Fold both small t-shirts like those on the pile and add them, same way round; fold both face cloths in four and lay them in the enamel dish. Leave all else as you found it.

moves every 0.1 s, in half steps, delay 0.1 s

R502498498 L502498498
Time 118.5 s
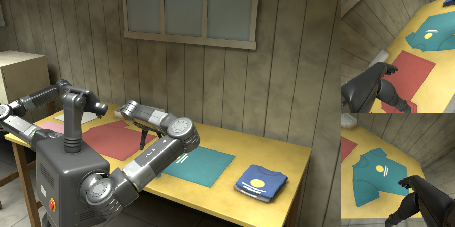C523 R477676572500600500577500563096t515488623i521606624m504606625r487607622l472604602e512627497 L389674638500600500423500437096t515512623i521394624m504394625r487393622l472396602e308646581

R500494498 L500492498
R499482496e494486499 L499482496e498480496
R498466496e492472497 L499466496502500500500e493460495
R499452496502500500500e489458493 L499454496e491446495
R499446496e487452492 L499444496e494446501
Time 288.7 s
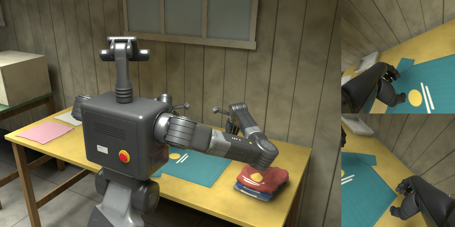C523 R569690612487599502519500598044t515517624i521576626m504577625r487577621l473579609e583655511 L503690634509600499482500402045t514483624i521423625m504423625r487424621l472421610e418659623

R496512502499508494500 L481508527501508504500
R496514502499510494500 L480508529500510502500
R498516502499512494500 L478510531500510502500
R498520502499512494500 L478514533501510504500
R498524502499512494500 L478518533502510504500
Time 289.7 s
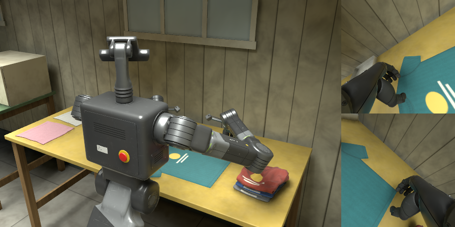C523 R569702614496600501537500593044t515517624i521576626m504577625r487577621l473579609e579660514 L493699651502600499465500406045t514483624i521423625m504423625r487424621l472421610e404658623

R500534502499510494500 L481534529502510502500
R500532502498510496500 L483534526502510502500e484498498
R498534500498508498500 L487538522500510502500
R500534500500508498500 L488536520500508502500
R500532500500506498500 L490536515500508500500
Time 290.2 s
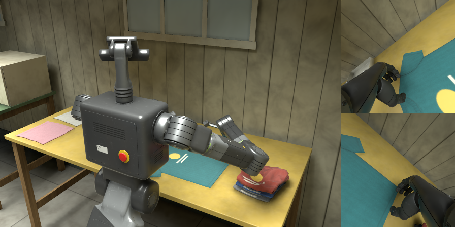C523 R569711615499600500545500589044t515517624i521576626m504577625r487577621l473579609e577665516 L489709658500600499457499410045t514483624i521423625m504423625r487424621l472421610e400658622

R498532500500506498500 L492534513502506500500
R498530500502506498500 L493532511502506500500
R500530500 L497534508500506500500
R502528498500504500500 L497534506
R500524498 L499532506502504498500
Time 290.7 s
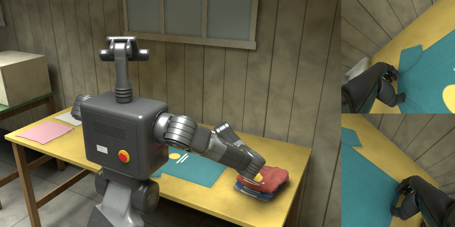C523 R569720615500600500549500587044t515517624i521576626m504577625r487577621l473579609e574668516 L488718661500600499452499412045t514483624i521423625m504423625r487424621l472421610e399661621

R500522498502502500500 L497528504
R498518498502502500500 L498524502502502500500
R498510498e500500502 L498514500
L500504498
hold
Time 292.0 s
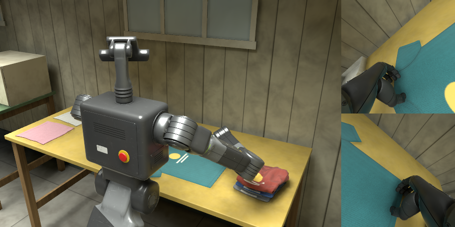C523 R569724615500600501550499587044t515517624i521576626m504577625r487577621l473579609e573669516 L488724662500600501451501413044t514483624i521424625m504423625r487424621l472421610e400663620

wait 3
Rt500503500i500496500m500497500r500498500l500497500 L500500498502500498500t501498500i500503500m500503500r500502500l500501500
R499500496t500505500i500494500m500495500r500495500l500495500 L498500496t501495500i500505500m500505500r500505500l500503500
Ri500494500m500495500 Li500505500
R497498494t500504500i500493500m500495500r500495500l500495500 L497498494i500505500m500505500r500504500l500503500
R497498494t500504500i500493500m500495500r500495500l500495500 L497500494t500497500i500505500m500505500r500504500l500504500
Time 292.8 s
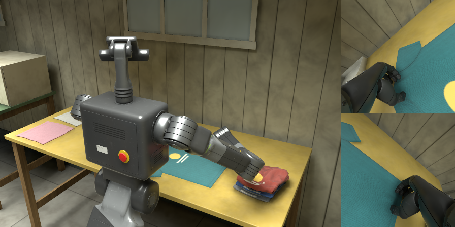C523 R569724615500600501550499587034t515521624i521569626m504571625r487572621l473573609e573670516 L488724661501600501450502413035t515479624i521429626m504429625r487429621l472424610e399664619

R497500494t500504500i500493500m500495500l500495500 L495500495t500497500i500506500m500505500r500504500l500504500
R495500495t499504500i500493499m500495500r500496500l500495500 L495498495t500497500i500506500m500505500r500504500l500504500
R495498495t499505500i500493499m500495500r500496500l500495500 L495500495t500497500i500506500m500505500r500504500l500505500
R495498495t500505500i500493500m500495500r500496500l500495500 L497500494t500497501i500506500m500505500r500504500l500505500
R497500494t500505500i500495500m500495500r500496500l500495500 L497500494t500497501i500506500m500505500r500504500l500506500
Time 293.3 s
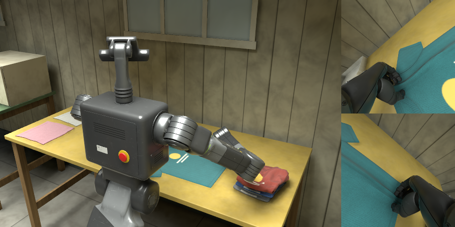C523 R568724614500600501550499587019t515527625i521559626m504563625r487565621l473565609e574670515 L487724660501600501451502413022t515474624i521438626m504437625r487435621l472432610e398664619

R497500494t500505500i500494500m499495500r500496500l500495500 L497500494t500496500i500506500m500505500r500504500l501506500
R497500494t500505500i500494500m499495500r500496500l500495500 L495500495t500494500i500507500m500505500r500504500l501506500
R497500494t500506500i500494500m500495500r500495500l500495500 L495500495t500494500i500507500m500505500r500504500l500506500
R497500494t500506500i500493499m500495500r500495500l500495500 L497500494t500495500i500507499m500505500r500504500l500506500
R497500492t500507499i500493498m500495500r500495500l500495500 L497500494t500494500i500508498m500505500r500504500l500506500
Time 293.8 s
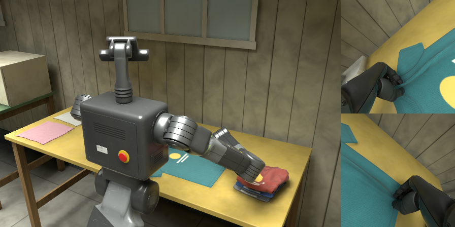C523 R568724613500600501550499587005t515533625i521552626m504555625r487558621l472557609e574670514 L486724659501600501451502413007t515468625i521447626m504445625r487441621l472441610e397664619

R497500492t500508499m500495500r500495500l500495500 L497500494t500494500m500505500r500504500l500506500
R497500492t500508499i500497499m500494500r500495500l500495500 L497500494t500493500m500505500r500504500l500506499
Rt500503499m500494499r500495500l500495500 L497500494t500492499m500506500r500504500l500506499
R497502494t501520493i498489495m501494497r500493500 L495502493t500489497i499505498m500503498r500506500
R497502494t504536484i497480491m501491494 Lt502472489i498515494m500508495r500507500
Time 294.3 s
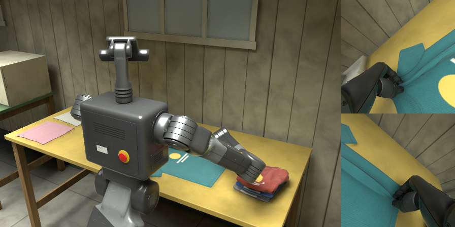C523 R567724612500600501550499587001t515534625i521551626m504550626r487550622l472550609e574670513 L486724658501600502451502413001t515465626i522448626m504449627r487448621l472450609e396664619

Rt506547474i496473486m501488492 L498502496t505458478i497523489m501512493
Rt506545474 Lt506455474i496527487m501514493
hold
hold
Rm497488493 Li496526486m499514492
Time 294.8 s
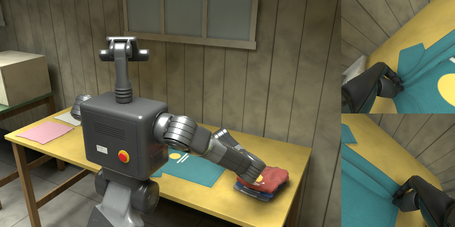C523 R567724611500600501550499587000t516537625i522551626m508550625r487547622l472549609e574670513 L486724658501600502450502413000t516463625i522449626m505449626r487453621l472451609e396664619

Lt506455473
Rt505544474m498487493
Lt506455474
Rt507543475m502487493
hold
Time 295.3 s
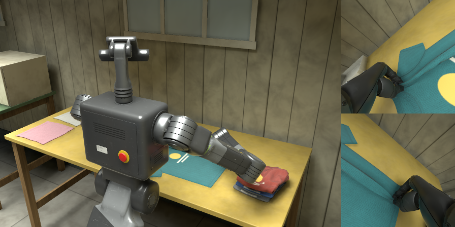C523 R567724611500600501550499587000t515539624i522550626m505550625r487547622l472549609e574670513 L486724658501600502450502413000t516463625i522449626m506449626r487453621l472451609e396664619

hold
hold
R502492498 L500492498e499490506
R502482500 L500482500
R502472502502500498500 L501470504502500500500
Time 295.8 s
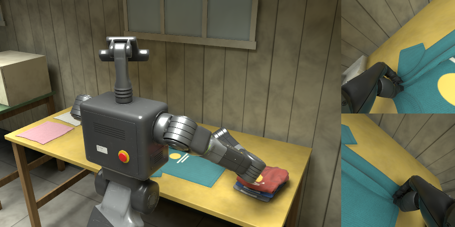C523 R567722612500600500550500587000t514540624i522550626m503550625r487547622l472549609e574670513 L486722658501600501451502413000t516463625i522449626m506449626r487453621l472451609e396663620

R502466502504500498500 L502464504
R502460504504500498500 L502460502
R502460504504500498500 L502458504502500498500
R503458506504500498500 L503456506504500498500
R503456506504500498500 L503456506
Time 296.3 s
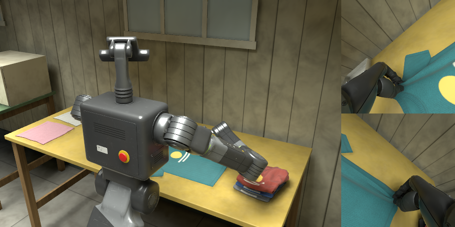C523 R568713613502600503550496587000t514540624i522550626m503550625r487547622l472549609e576667513 L487713660502600503450504413000t516463625i522449626m506449626r487453621l472451609e395660621

R505452507504500498500 L505454507504500499500
R505454507504500498500 L505454507504500498500
R505456507506500497500e509480505 L505456507506500497500
R505456507506500497500 L503456510506500497500
R505458507506500497500 L505456509506500497500
